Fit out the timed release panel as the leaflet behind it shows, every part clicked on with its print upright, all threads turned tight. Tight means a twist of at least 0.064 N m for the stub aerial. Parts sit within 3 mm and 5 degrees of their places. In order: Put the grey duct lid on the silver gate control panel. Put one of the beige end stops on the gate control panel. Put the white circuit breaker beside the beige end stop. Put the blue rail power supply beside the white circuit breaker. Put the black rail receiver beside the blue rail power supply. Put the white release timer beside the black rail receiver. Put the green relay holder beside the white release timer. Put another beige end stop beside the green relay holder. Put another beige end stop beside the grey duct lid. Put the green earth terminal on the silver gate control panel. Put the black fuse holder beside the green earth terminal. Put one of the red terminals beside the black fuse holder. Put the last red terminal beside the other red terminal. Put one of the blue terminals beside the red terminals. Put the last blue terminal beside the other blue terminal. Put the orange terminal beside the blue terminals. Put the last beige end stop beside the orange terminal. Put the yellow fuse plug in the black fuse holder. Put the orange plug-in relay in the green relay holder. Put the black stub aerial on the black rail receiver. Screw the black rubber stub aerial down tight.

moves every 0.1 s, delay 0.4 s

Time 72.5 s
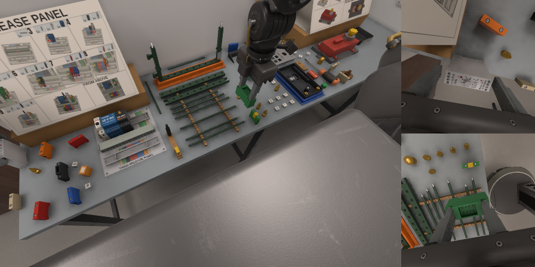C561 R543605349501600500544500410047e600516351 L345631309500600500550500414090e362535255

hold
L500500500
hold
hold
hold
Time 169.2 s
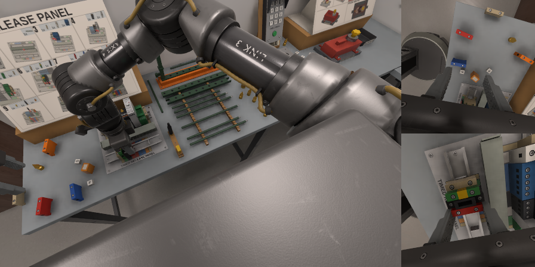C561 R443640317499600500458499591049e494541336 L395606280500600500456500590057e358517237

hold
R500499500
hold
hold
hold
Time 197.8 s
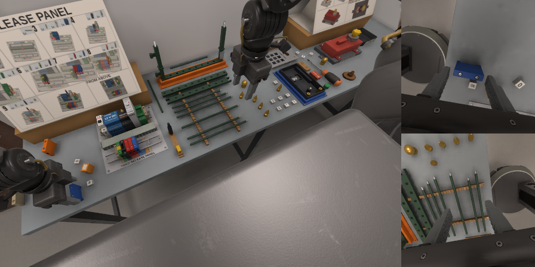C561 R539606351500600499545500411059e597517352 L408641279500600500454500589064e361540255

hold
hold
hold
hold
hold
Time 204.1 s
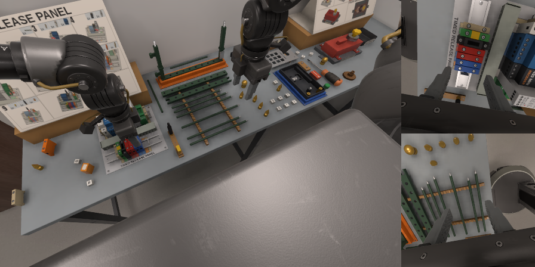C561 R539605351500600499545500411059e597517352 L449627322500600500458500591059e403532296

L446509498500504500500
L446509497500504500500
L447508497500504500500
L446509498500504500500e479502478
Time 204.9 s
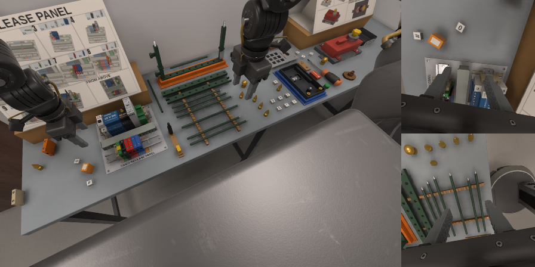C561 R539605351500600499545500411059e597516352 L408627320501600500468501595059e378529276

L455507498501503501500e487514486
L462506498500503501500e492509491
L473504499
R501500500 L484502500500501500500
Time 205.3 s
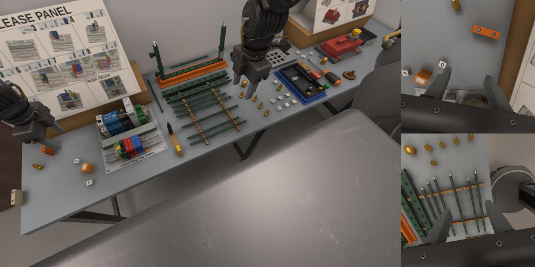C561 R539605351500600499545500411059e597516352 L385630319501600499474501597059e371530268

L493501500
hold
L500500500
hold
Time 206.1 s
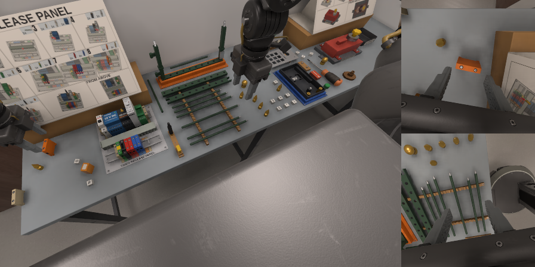C561 R539605351500600499545500411059e597516352 L370633318501600500478500598059e367535264

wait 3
L499506499500501501500
L499513499
L499518499
L499518499
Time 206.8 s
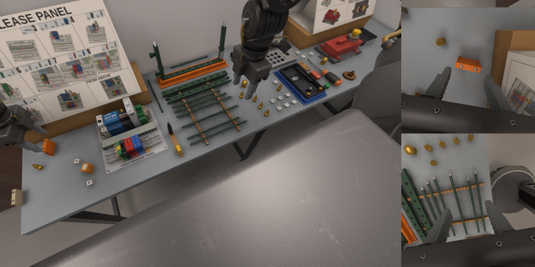C561 R539605351500600499545500411059e597516352 L370633318501600500478500598059e367535264

L499514500
L500509500
hold
hold
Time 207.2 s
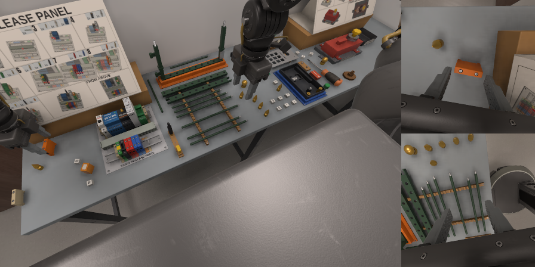C561 R539605351500600499545500411059e597516352 L370638318500600499479500598059e367537265

L500500500
L500500500500500500477
hold
hold
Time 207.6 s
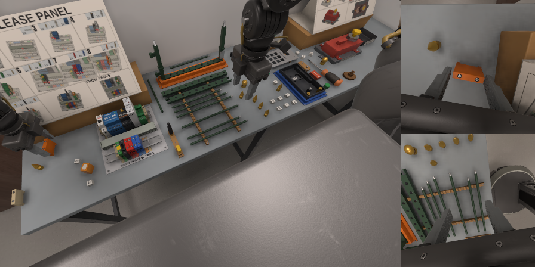C561 R539605351500600499545500411059e597516352 L370641318500600500479500598059e367540266

hold
hold
hold
hold
hold
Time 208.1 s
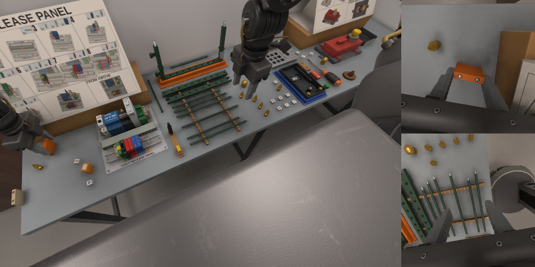C561 R539605351500600499545500411059e597516352 L370641318500600500479500598049e367540266

L500490499
L501479500
L507467500501499500500e496485491
L517462501
L533469502500498500500
L547483503499496500500e510486511
L556493503499496500500e514491518
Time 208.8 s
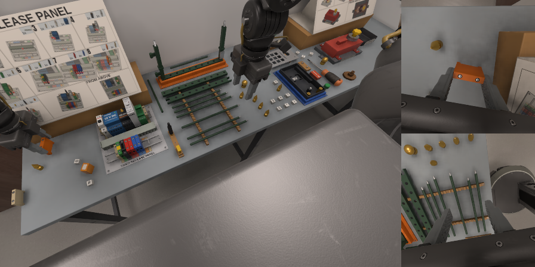C561 R539605350500600499545500411059e597516352 L370637318500600500479500598049e367538264

L557495504499496500500e516495521
L557496503500496499500e518497522
L557496503500495499500
L556495503500496499500
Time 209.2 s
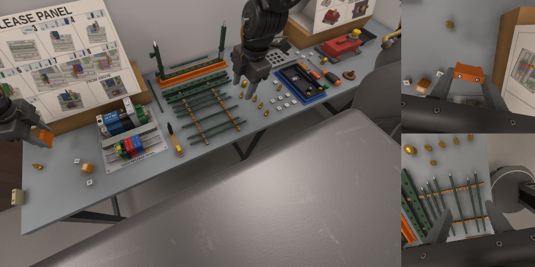C561 R539605351500600499545500411059e597516353 L382626319499600501476499597049e368532265

L557496503500496500500
L557496503500496500500
L557496503499496500500e533496528
L556496503499496499500e537492527
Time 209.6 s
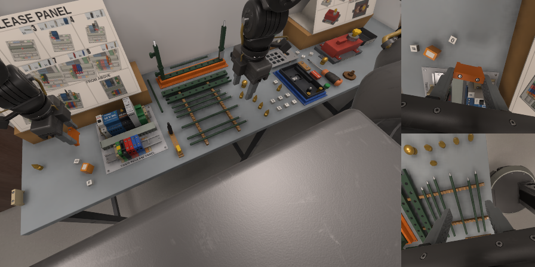C561 R539605351500600499545500411059e597516352 L406623320499600500469499595049e375529274

L556496503500496499500e538494525
L555501503500496500500e539502525
L550509502500496500500e537509523
L532522502
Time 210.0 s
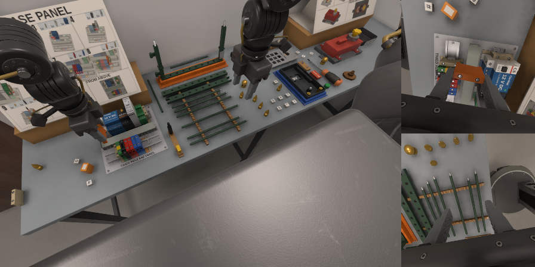C561 R539605350500600499545500411059e597516352 L429622322499600500464500593049e387529285

L515532501
L503530500
L499521500501499500500
L500510500
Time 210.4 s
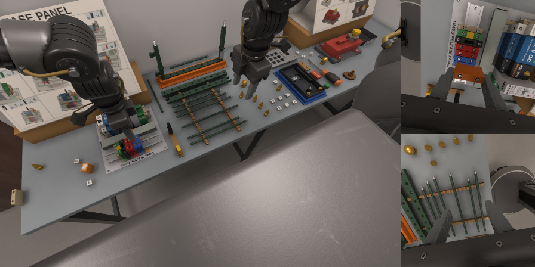C561 R539605351500600499545500411059e597516352 L451623323499600500458500591049e403529296

L501503499500500500500
hold
L499500500
hold
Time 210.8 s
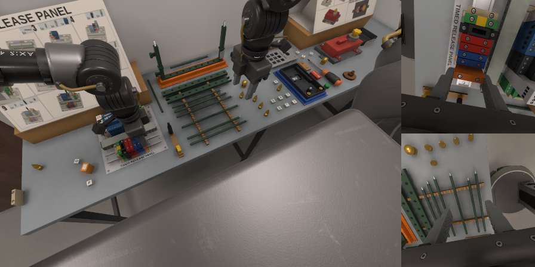C561 R539605350500600499545500411059e597516352 L456634323500600500457500590049e407538299

L498501500
L497503499
L497505499500500499500
L498507499
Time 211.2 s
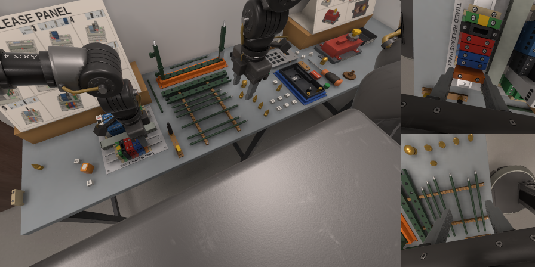C561 R539605351500600499545500411059e597516352 L456635323500600500457500590049e407539299

L498507500
L499507500
L500507500
L500507500
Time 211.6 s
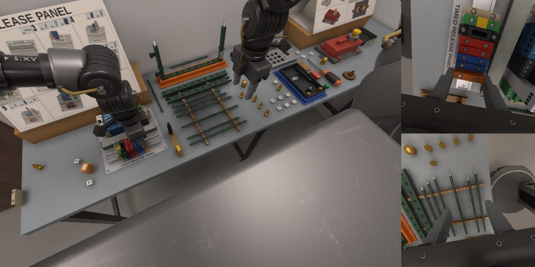C561 R539605351500600499545500411059e597516352 L455636323500600500457500590049e406540298

L499508500
L499510500
hold
L499510500
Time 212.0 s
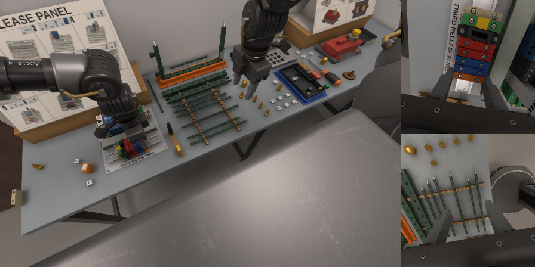C561 R539605351500600499545500411059e597516352 L454638323501600500457501590049e406542299

L499508500
L499504500
L499501500
L499499500
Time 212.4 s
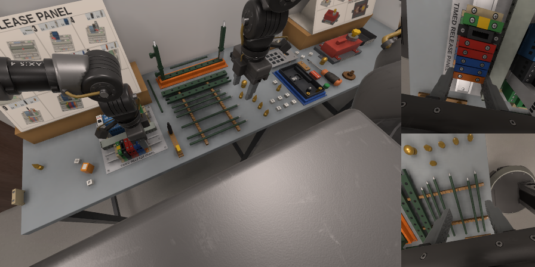C561 R539605351500600500545500411059e596517353 L454639323500600500457500590049e406542299

L499498500
hold
hold
L500500500
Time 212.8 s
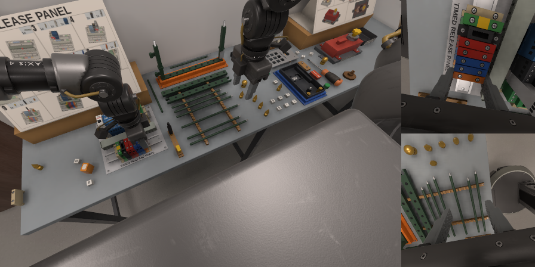C561 R539605350500600499545500411059e597516352 L455639323500600500457500590049e406542299

hold
hold
hold
L500500500500500500510
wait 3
L499496499
L498485499
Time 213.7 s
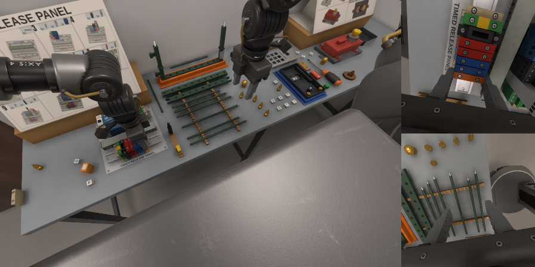C561 R539605351500600499545500411059e597516352 L455639323500600500457500590049e406542299

L494474497
L484466492
L471468485
L458481478
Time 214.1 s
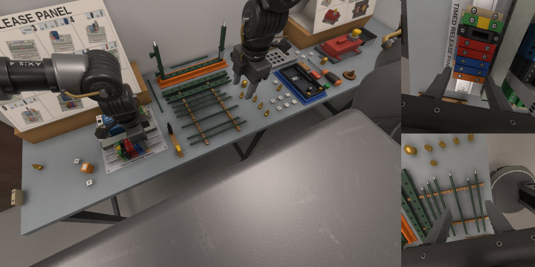C561 R539605350500600499545500411059e597516352 L455638323500600500457500590059e406542298

L451496475e456493469
L447503474e457497466
L448504474
L450504473
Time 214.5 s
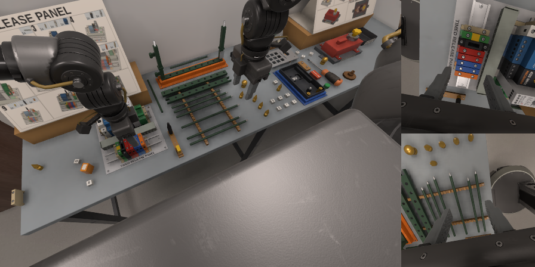C561 R539605350500600499545500411059e597516352 L448626319500600500457500590059e398533293

L449504473500499500503
L448505473
L448505473e468502453
L449505474e473502454
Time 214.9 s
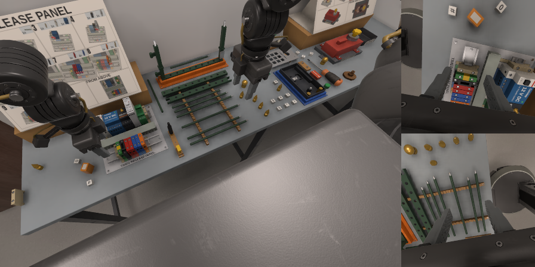C561 R539605350500600499545500411059e597516352 L427625309501600500457500590059e380531279

L449504474e476502452
L449504473
L448505473
L448506473
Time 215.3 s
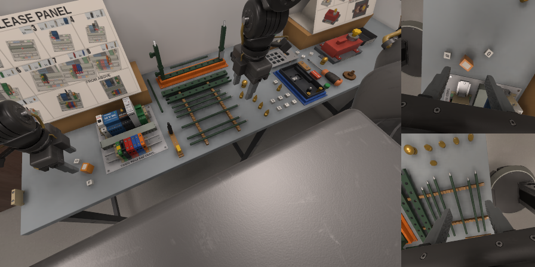C561 R539605351500600499545500411059e597516352 L405627298501600500456500590062e365533260

L450507474
L456508478
L465509482e496504476
L476510488
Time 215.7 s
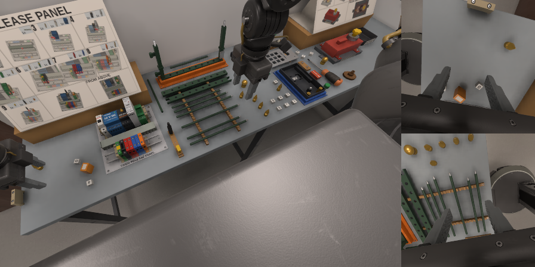C561 R539605351500600499545500411059e597516352 L384629287501600500457500590062e355535239

L486508494
L494505497
L499501500500500501500
hold
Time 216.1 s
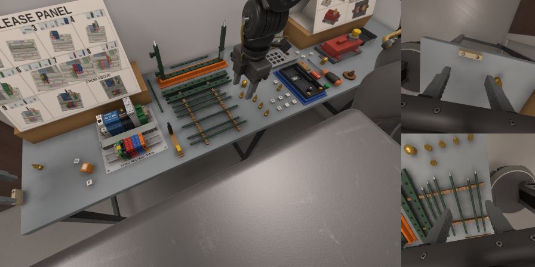C561 R539605351500600499545500411059e597516352 L366633277501600500457501590062e352538224

hold
L501506499
L501513499
L501517499
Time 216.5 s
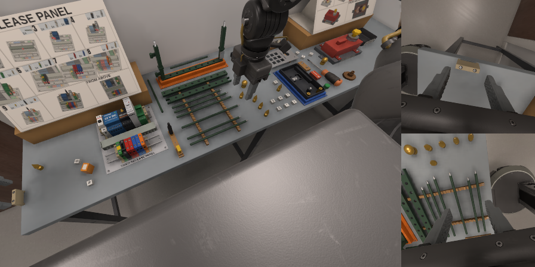C561 R539605351500600499545500411059e597517352 L362635275500600500457500590062e351539222

L501517500
L501514500
L500509500
hold
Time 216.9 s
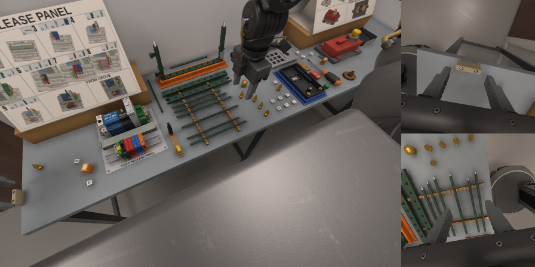C561 R539605351500600499545500411059e597516352 L362638275500600500457500590062e351541223

hold
L500500499
L500500499500501500472
hold
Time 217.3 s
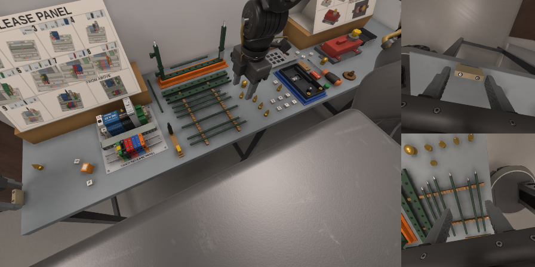C561 R539605351500600499545500411059e597516352 L363644275500600500457500590062e351544224

L500500500500500500500
hold
hold
hold
hold
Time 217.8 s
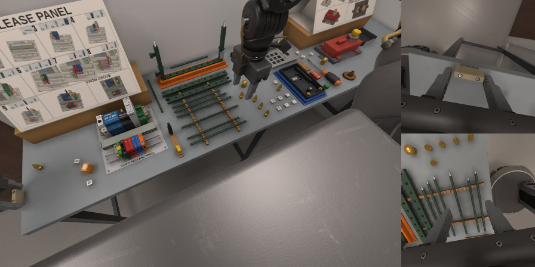C561 R539605351500600499545500411059e597516352 L363644275500600500457500590049e351544224

hold
L500490500
L501480501
L506467503
L514461507
L529470514
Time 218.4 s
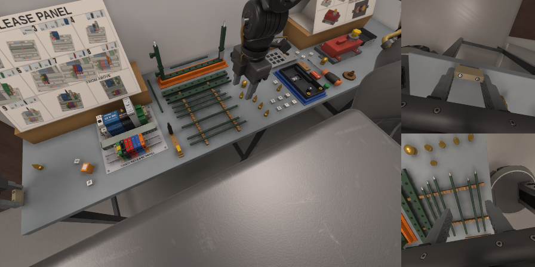C561 R539605351500600499545500411059e597516352 L363644275500600500457500590047e351544224

L542484522
L548494526
L550496526
L550497525e515492546
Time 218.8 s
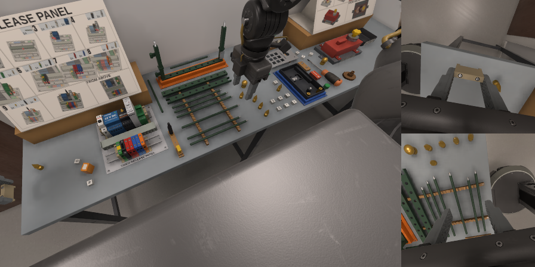C561 R539605351500600499545500411059e597517353 L366630278500600501457499590047e352538223

L550496525
L550496525
L550496525
L550497525
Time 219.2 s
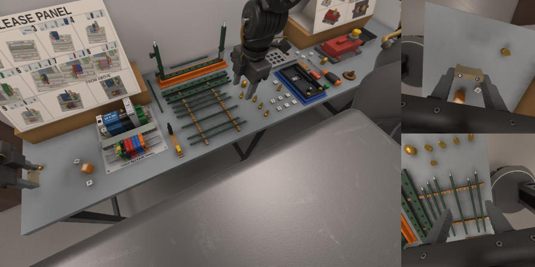C561 R539605350500600499545500411059e597516352 L386627287500600500457500590047e355536238

L550497526
L549497525e538489545
L550496525e542483543
L549496525e543489539
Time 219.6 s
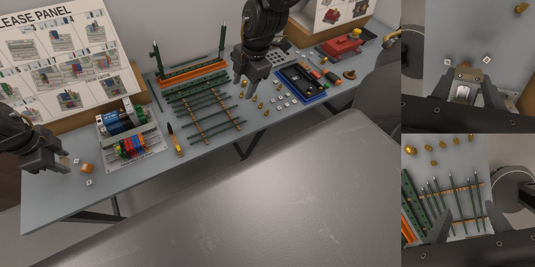C561 R539605351500600499545500411059e597516352 L407625298500600500457500590047e364533259

L549497525e542496535
L549497525
L549497525
L548502524
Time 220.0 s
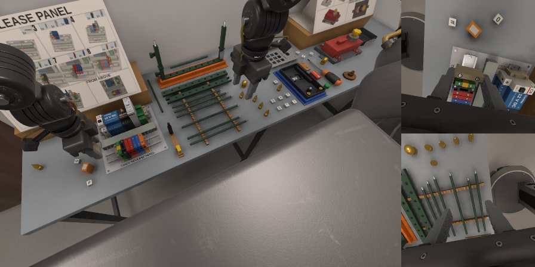C561 R539605350500600499545500411059e597516352 L428624309500600500457500590047e380529278

L544510522
L528523514
L512532507e515522510
L501530501
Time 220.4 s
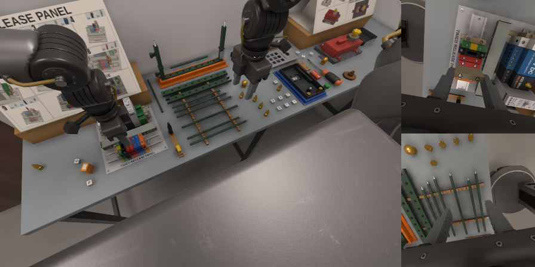C561 R539605351500600499545500411059e597516352 L448623319500600500457500590047e398528292

L499521499
L500510500
L500503500
hold
